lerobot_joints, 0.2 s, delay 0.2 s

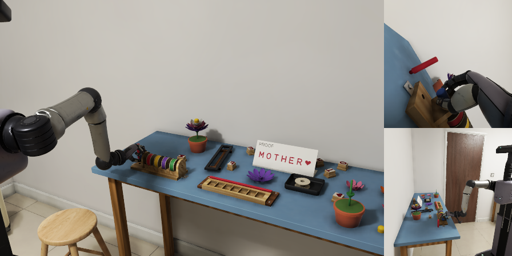R joints 100 -2 6 90 -152 -76 160, 611 -183 50, 62 -39 -69, 70 -14 70, 16, tips 13 24 104, 20 53 105, 6 53 105, -8 36 47. Torso joints 791. Base. Camera -696 -956 740, 87 35 -35, 36 -93 -5
{"j1.pos": 100.3, "j2.pos": -2.5, "j3.pos": 5.8, "j4.pos": 89.7, "j5.pos": -151.8, "j6.pos": -76.0, "j7.pos": 159.5, "grip.pos": 20, "thumb_x.pos": 13.4, "thumb_y.pos": 24.0, "thumb_z.pos": 104.4, "index_x.pos": 20.4, "index_y.pos": 52.8, "index_z.pos": 104.8, "middle_x.pos": 5.6, "middle_y.pos": 52.7, "middle_z.pos": 105.0, "ring_x.pos": -8.5, "ring_y.pos": 36.0, "ring_z.pos": 46.7, "t1.pos": 791.1, "forward.pos": 0.0, "left.pos": 0.0, "turn_left.pos": 0.0}

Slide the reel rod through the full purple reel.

{"j1.pos": 100.3, "j2.pos": -2.5, "j3.pos": 5.8, "j4.pos": 89.6, "j5.pos": -151.8, "j6.pos": -75.8, "j7.pos": 159.5, "grip.pos": 27, "thumb_x.pos": 13.2, "thumb_y.pos": 21.5, "thumb_z.pos": 104.5, "index_x.pos": 20.1, "index_y.pos": 56.3, "index_z.pos": 105.1, "middle_x.pos": 5.8, "middle_y.pos": 56.1, "middle_z.pos": 105.1, "ring_x.pos": -8.4, "ring_y.pos": 36.0, "ring_z.pos": 46.7, "t1.pos": 791.1, "forward.pos": -0.1, "left.pos": 0.0, "turn_left.pos": 0.0}
